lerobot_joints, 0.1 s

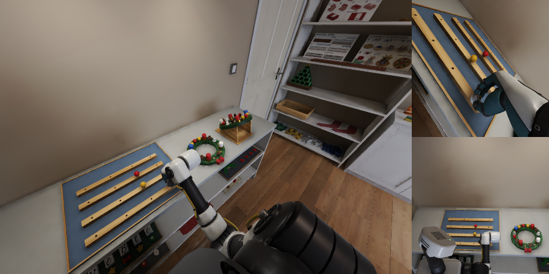R joints 11 3 115 17 -90 -18, 468 -201 873, 0 0 -100, 92 40 0, 14, tips 15 30 125, 24 59 126, 7 59 126, -10 40 66, -21 39 59. Torso joints 359. Base. Camera 70 -60 1473, 58 -53 -62, -66 -75 2
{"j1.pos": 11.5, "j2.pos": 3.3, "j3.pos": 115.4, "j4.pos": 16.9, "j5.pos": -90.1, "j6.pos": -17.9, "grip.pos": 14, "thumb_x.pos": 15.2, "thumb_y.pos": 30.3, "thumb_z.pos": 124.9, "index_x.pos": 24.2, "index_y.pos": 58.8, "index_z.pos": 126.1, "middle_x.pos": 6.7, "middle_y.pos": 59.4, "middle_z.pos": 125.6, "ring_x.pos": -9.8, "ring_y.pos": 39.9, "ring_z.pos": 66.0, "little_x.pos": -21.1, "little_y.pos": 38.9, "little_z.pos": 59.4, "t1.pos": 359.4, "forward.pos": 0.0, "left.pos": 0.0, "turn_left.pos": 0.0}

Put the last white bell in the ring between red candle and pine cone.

{"j1.pos": 11.4, "j2.pos": 3.4, "j3.pos": 115.4, "j4.pos": 16.9, "j5.pos": -90.0, "j6.pos": -17.9, "grip.pos": 0, "thumb_x.pos": 16.2, "thumb_y.pos": 43.0, "thumb_z.pos": 120.4, "index_x.pos": 22.6, "index_y.pos": 52.3, "index_z.pos": 123.0, "middle_x.pos": 5.8, "middle_y.pos": 53.8, "middle_z.pos": 122.2, "ring_x.pos": -9.8, "ring_y.pos": 40.4, "ring_z.pos": 63.5, "little_x.pos": -21.1, "little_y.pos": 38.9, "little_z.pos": 57.5, "t1.pos": 359.4, "forward.pos": 0.0, "left.pos": 0.1, "turn_left.pos": 0.0}
